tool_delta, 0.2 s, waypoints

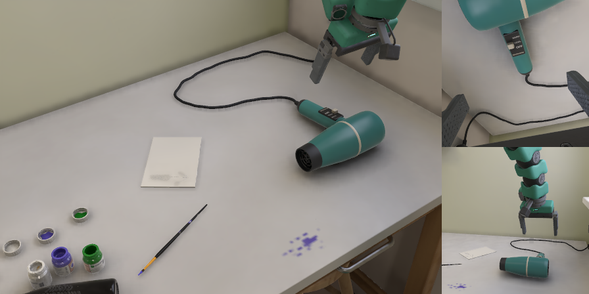R 206 478 843, -16 92 35, -88 3 -48, 109. Camera 633, -2 62 79, 100 4 0

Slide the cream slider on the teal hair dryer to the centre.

R499500491500501500501
